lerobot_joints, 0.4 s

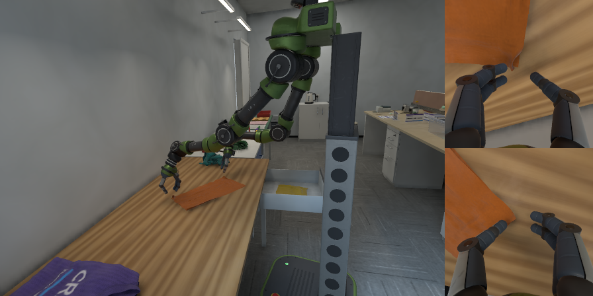R joints 5 15 76 41 -103 53, 576 -170 840, 24 14 -96, 52 -85 0, 39, tips 0 -29 146, 12 27 147, -12 27 146. L joints -6 38 40 -40 -65 -93, 716 212 838, 8 -4 -100, 42 91 0, 38, tips 0 28 146, 12 -27 147, -12 -27 147. Torso joints 699. Base. Camera -142 1185 1411, 45 -85 -27, -89 -45 -6
{"right_j1.pos": 4.9, "right_j2.pos": 15.3, "right_j3.pos": 75.5, "right_j4.pos": 41.2, "right_j5.pos": -102.6, "right_j6.pos": 52.9, "right_grip.pos": 31, "right_thumb_x.pos": 0.0, "right_thumb_y.pos": -28.7, "right_thumb_z.pos": 145.6, "right_index_x.pos": 11.5, "right_index_y.pos": 27.1, "right_index_z.pos": 146.9, "right_middle_x.pos": -11.5, "right_middle_y.pos": 27.1, "right_middle_z.pos": 146.5, "left_j1.pos": -6.3, "left_j2.pos": 38.2, "left_j3.pos": 39.9, "left_j4.pos": -40.4, "left_j5.pos": -65.2, "left_j6.pos": -93.1, "left_grip.pos": 30, "left_thumb_x.pos": 0.0, "left_thumb_y.pos": 27.9, "left_thumb_z.pos": 145.6, "left_index_x.pos": 11.5, "left_index_y.pos": -27.3, "left_index_z.pos": 146.6, "left_middle_x.pos": -11.5, "left_middle_y.pos": -27.1, "left_middle_z.pos": 146.7, "t1.pos": 698.6, "forward.pos": 0.0, "left.pos": 0.0, "turn_left.pos": 0.0}

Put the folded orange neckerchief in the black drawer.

{"right_j1.pos": 3.7, "right_j2.pos": 15.2, "right_j3.pos": 77.0, "right_j4.pos": 41.4, "right_j5.pos": -101.7, "right_j6.pos": 57.1, "right_grip.pos": 31, "right_thumb_x.pos": 0.0, "right_thumb_y.pos": -29.2, "right_thumb_z.pos": 145.5, "right_index_x.pos": 11.5, "right_index_y.pos": 27.0, "right_index_z.pos": 146.9, "right_middle_x.pos": -11.5, "right_middle_y.pos": 27.9, "right_middle_z.pos": 146.4, "left_j1.pos": -6.8, "left_j2.pos": 34.7, "left_j3.pos": 47.4, "left_j4.pos": -39.3, "left_j5.pos": -68.0, "left_j6.pos": -96.2, "left_grip.pos": 30, "left_thumb_x.pos": 0.0, "left_thumb_y.pos": 27.8, "left_thumb_z.pos": 145.6, "left_index_x.pos": 11.5, "left_index_y.pos": -27.9, "left_index_z.pos": 146.5, "left_middle_x.pos": -11.5, "left_middle_y.pos": -27.3, "left_middle_z.pos": 146.8, "t1.pos": 698.6, "forward.pos": 0.1, "left.pos": 0.0, "turn_left.pos": 0.0}
